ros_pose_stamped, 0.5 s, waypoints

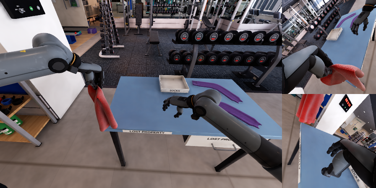R 556 -116 914, 11 14 -98, 58 80 18, 52, tips 17 13 124, 27 81 125, 6 81 125, -16 81 121. L 522 247 1093, 0 0 -100, -86 51 0, 3, tips 10 -33 124, 24 -51 124, 6 -55 127, -13 -49 121. Base. Camera 132 10 1403, 75 8 -66, 10 -99 0
right_pose: {position: {x: 0.5563, y: -0.1163, z: 0.9140}, orientation: {x: 0.308, y: 0.947, z: 0.084, w: 0.029}}
right_gripper: {position: 0.0521}
right_thumb: {thumb_x: 0.0169, thumb_y: 0.0126, thumb_z: 0.1235}
right_index: {index_x: 0.0267, index_y: 0.0812, index_z: 0.1248}
right_middle: {middle_x: 0.0056, middle_y: 0.0812, middle_z: 0.1247}
right_ring: {ring_x: -0.0156, ring_y: 0.0809, ring_z: 0.1208}
left_pose: {position: {x: 0.5223, y: 0.2467, z: 1.0933}, orientation: {x: 0.494, y: -0.870, z: 0.000, w: 0.001}}
left_gripper: {position: 0.0034}
left_thumb: {thumb_x: 0.0102, thumb_y: -0.0335, thumb_z: 0.1235}
left_index: {index_x: 0.0239, index_y: -0.0514, index_z: 0.1244}
left_middle: {middle_x: 0.0056, middle_y: -0.0553, middle_z: 0.1269}
left_ring: {ring_x: -0.0127, ring_y: -0.0486, ring_z: 0.1212}
base: {forward: 0.0000, left: 0.0000, turn_left: 0.000}

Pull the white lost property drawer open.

right_pose: {position: {x: 0.5574, y: -0.1178, z: 0.9131}, orientation: {x: 0.309, y: 0.947, z: 0.084, w: 0.028}}
right_gripper: {position: 0.0522}
right_thumb: {thumb_x: 0.0168, thumb_y: 0.0126, thumb_z: 0.1235}
right_index: {index_x: 0.0263, index_y: 0.0811, index_z: 0.1243}
right_middle: {middle_x: 0.0056, middle_y: 0.0815, middle_z: 0.1244}
right_ring: {ring_x: -0.0155, ring_y: 0.0807, ring_z: 0.1213}
left_pose: {position: {x: 0.5238, y: 0.2444, z: 1.0929}, orientation: {x: 0.494, y: -0.870, z: -0.001, w: 0.001}}
left_gripper: {position: 0.0002}
left_thumb: {thumb_x: 0.0219, thumb_y: -0.0725, thumb_z: 0.1048}
left_index: {index_x: 0.0221, index_y: -0.0316, index_z: 0.1145}
left_middle: {middle_x: 0.0056, middle_y: -0.0383, middle_z: 0.1179}
left_ring: {ring_x: -0.0128, ring_y: -0.0471, ring_z: 0.1205}
base: {forward: 0.0279, left: -0.0023, turn_left: -0.171}
